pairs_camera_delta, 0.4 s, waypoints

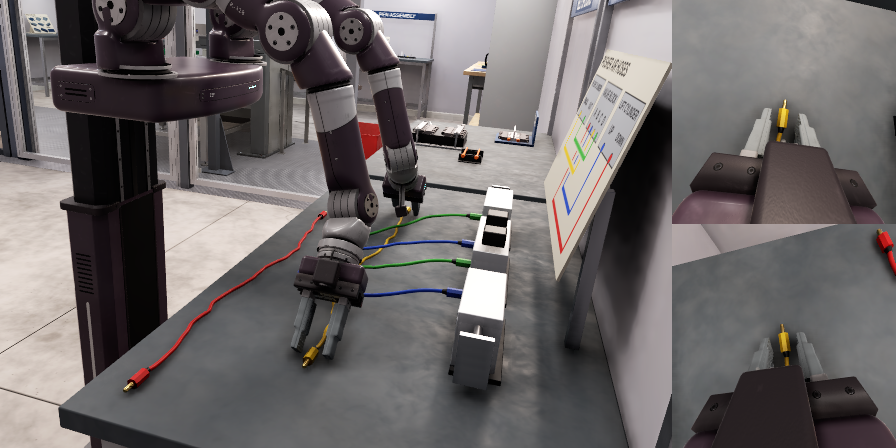R -31 171 799, -26 89 -38, -95 -16 28, 36. L 179 -41 1426, 18 48 86, 94 17 -29, 36. Base. Camera 449, 6 -94 -34

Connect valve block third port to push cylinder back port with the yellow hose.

R: position x=+0 y=+1 z=+1 rotation rx=+0.3 ry=-0.3 rz=-0.5 grip=-36 | L: position x=-1 y=+0 z=+0 grip=-36 | base forward=+0 left=+0 turn_left=+0.0
